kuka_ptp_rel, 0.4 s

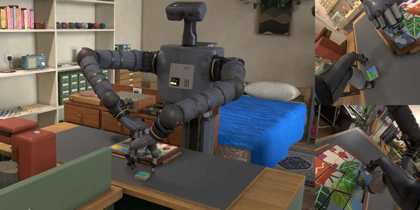R joints 97 25 -119 90 -36 27 118, 509 35 55, 0 20 -98, 2 98 20, 37, tips 15 21 124, 24 73 125, 6 73 125, -10 42 56, -22 42 51. L joints 86 23 -102 44 134 -65 -77, 663 136 48, 0 0 -100, -7 100 0, 56, tips 15 -11 124, 24 -82 125, 7 -82 125, -10 -40 66, -22 -39 60. Torso joints 693. Base. Camera 1718 781 540, -85 -48 -22, -50 87 3

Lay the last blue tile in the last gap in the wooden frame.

R: PTP_REL {A1 -0.56, A2 0.05, A3 0.03, A4 -0.11, A5 -0.08, A6 -0.27, A7 -0.38}
R: GRIP(22.4)
L: PTP_REL {A1 -0.70, A2 -0.24, A3 0.20, A4 -0.39, A5 -0.21, A6 0.32, A7 -0.36}
L: GRIP(51.1)
L: SET_thumb({thumb_x 0.0, thumb_y -5.6, thumb_z 0.0})
L: SET_index({index_x 0.0, index_y 3.0, index_z 0.0})
L: SET_middle({middle_x -0.5, middle_y 3.1, middle_z 0.0})
